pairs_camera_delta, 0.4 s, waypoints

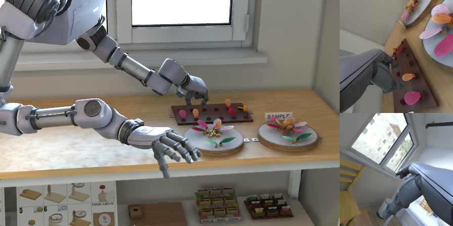R 25 126 1387, 59 81 -4, 60 -47 -65, 96, tips 15 -12 123, 26 105 124, 5 106 125, -16 106 122, -40 102 103. L 101 -35 2199, -4 66 75, -95 20 -23, 16, tips 15 -25 124, 22 -68 125, 5 -44 74, -11 -40 66, -27 -37 59. Base. Camera 930, 2 -91 -41

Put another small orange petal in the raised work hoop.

R: position x=+0 y=+0 z=+0 | L: position x=+0 y=+16 z=+6 rotation rx=+0.0 ry=+0.5 rz=+0.3 grip=+1 thumb thumb_x=+0 thumb_y=+0 thumb_z=+0 index index_x=-1 index_y=+1 index_z=+0 middle middle_x=+0 middle_y=+0 middle_z=+0 ring ring_x=+0 ring_y=+0 ring_z=+0 little little_x=+0 little_y=-1 little_z=+0 | base forward=+0 left=+0 turn_left=+0.0
